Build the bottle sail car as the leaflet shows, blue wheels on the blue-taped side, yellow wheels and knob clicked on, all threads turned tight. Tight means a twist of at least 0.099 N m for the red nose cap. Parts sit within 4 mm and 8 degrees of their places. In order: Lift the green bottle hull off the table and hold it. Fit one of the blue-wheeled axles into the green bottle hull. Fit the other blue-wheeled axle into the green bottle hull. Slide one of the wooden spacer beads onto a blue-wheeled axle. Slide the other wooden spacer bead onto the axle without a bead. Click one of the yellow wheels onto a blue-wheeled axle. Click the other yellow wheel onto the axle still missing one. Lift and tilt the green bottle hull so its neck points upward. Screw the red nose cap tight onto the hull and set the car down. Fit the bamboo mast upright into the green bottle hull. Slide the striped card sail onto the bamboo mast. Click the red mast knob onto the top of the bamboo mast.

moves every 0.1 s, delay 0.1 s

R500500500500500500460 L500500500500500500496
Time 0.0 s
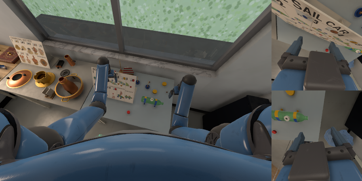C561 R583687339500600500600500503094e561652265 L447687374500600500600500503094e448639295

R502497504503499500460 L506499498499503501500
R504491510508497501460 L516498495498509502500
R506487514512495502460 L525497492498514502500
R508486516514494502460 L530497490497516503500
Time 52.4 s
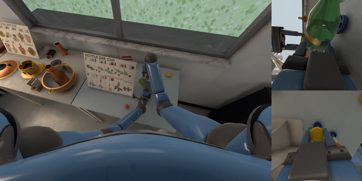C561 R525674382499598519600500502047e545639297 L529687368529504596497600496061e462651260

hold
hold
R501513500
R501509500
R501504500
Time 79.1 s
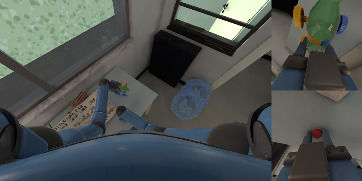C561 R477736306500600500515500599039e538650262 L463707369531589534477542412061e448650269

hold
R500499499500500500496
hold
R500500500500500500496
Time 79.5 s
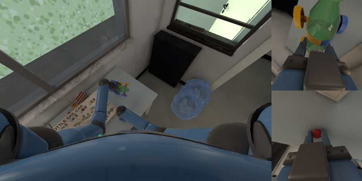C561 R477736305500600500515500599031e539650262 L463707369531589534477542412061e448650269

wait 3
R500500500500500500496
hold
hold
R501491501
R503481503501499501500
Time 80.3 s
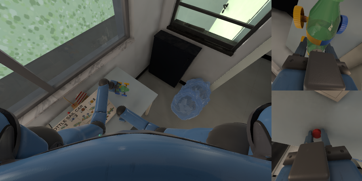C561 R477736305500600500515500599030e539650262 L463707369531589534477542412061e448650269

R510476508505497505500
R517476513508495508500
R521476517510494510500
R522475519511494511500
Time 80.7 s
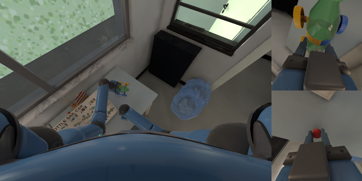C561 R481726309493600506511495599030e547652257 L463707369531589534477542412061e448650269

R521475520512494512500
R519476521512494512500
R515476522512494511500
R511475524512494511500
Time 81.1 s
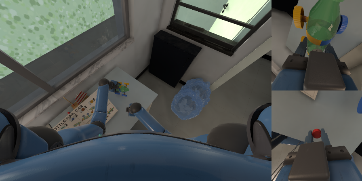C561 R490715318474594521504479598030e559653247 L463707369531589534477542412061e448650269

R507474526511494512500
R504474527511494512500
R502475528512494511500
R500475528512494511500
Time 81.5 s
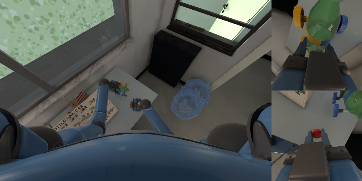C561 R493704329455583533500464593030e561653242 L463707369531589534477542412061e448650269

R497473529511494512500
R496473529511494512500
R496476528511494511500
R495478525510495510500
